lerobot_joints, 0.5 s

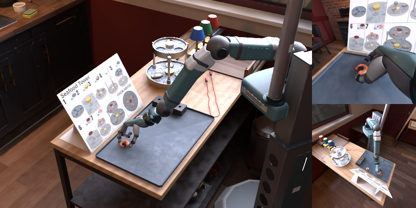R joints -75 73 75 -23 58, 216 727 871, -37 58 -72, 84 54 0, 27, tips 15 17 124, 15 74 125, 6 43 72. Torso joints 744. Base. Camera -990 1106 2016, 73 -33 -60, -41 -91 -1
{"j1.pos": -75.1, "j2.pos": 72.8, "j3.pos": 75.3, "j4.pos": -22.8, "j5.pos": 57.8, "grip.pos": 28, "thumb_x.pos": 15.0, "thumb_y.pos": 17.2, "thumb_z.pos": 123.7, "index_x.pos": 15.1, "index_y.pos": 74.4, "index_z.pos": 125.1, "middle_x.pos": 6.4, "middle_y.pos": 43.4, "middle_z.pos": 72.4, "t1.pos": 744.4, "forward.pos": 0.0, "left.pos": 0.0, "turn_left.pos": 0.0}

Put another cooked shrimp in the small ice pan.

{"j1.pos": -75.6, "j2.pos": 72.4, "j3.pos": 64.6, "j4.pos": 1.0, "j5.pos": 31.7, "grip.pos": 27, "thumb_x.pos": 14.4, "thumb_y.pos": 17.8, "thumb_z.pos": 124.4, "index_x.pos": 15.2, "index_y.pos": 73.4, "index_z.pos": 125.8, "middle_x.pos": 6.3, "middle_y.pos": 43.4, "middle_z.pos": 72.2, "t1.pos": 744.5, "forward.pos": -0.3, "left.pos": 0.0, "turn_left.pos": 0.0}
